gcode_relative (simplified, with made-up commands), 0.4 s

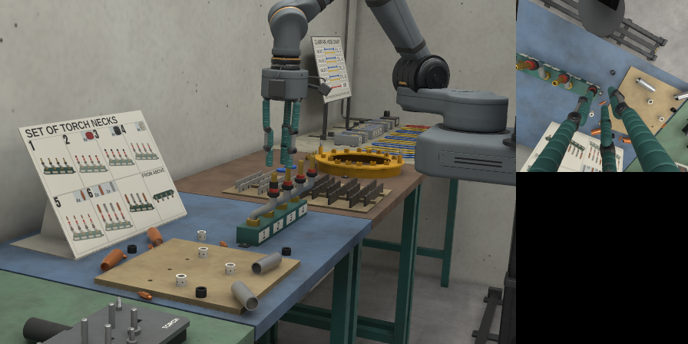R 437 210 192, 1 0 -100, -92 38 -1, 36. Base. Camera -117 1579 475, 40 -89 -21, -91 -41 3

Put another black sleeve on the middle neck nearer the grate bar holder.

G91 G1 X-21.2 Y19.6 Z-81.3 A0.2 B0.1 C-8.0 S35.6
